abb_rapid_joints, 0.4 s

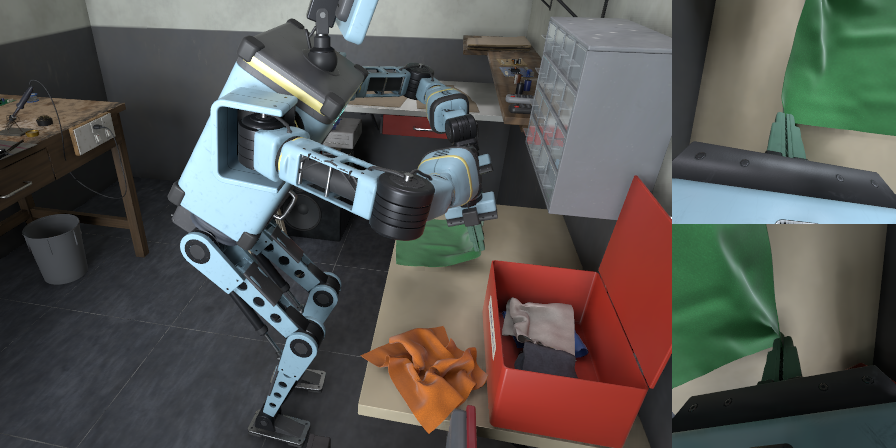R joints 115 31 -94 108 -116 80 -10, 540 -106 64, 32 1 -95, 95 -1 32, 2. L joints 117 46 -99 111 71 -48 155, 545 122 66, 34 -42 -84, -92 2 -38, 1. Torso joints 338. Base. Camera 430 -1146 672, -19 85 -49, 97 22 0
T_ROB_R: MoveAbsJ [115.4,31.4,-94.4,107.6,-116.0,79.6,-10.4], vmax, fine, tool0;
T_ROB_R: g_MoveTo 1.9;
T_ROB_L: MoveAbsJ [116.6,46.3,-99.2,111.5,70.7,-48.3,155.2], vmax, fine, tool0;
T_ROB_L: g_MoveTo 0.7;
Set_torso [338.4];
Set_base [0.0,0.0,0.0];

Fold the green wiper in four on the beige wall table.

T_ROB_R: MoveAbsJ [115.8,29.7,-95.9,102.2,-120.1,75.7,-12.2], vmax, fine, tool0;
T_ROB_R: g_MoveTo 0.3;
T_ROB_L: MoveAbsJ [115.7,43.5,-98.4,105.5,67.7,-46.6,153.9], vmax, fine, tool0;
T_ROB_L: g_MoveTo 1.9;
Set_base [-0.2,-0.1,0.0];
